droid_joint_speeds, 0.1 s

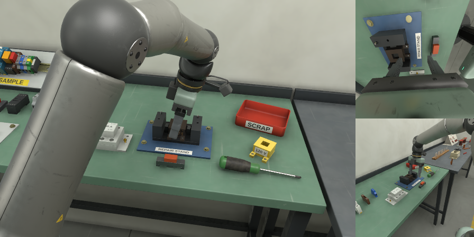R joints 47 26 29 91 0 70 -110, 516 -182 80, 0 22 -97, -100 0 0, 68. Torso joints 415. Camera -161 -262 535, 84 9 -54, 14 -99 4

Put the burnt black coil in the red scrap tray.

[-0.10, 0.54, 0.04, -0.65, 0.15, 0.28, -0.02, 0.39, 0.001]
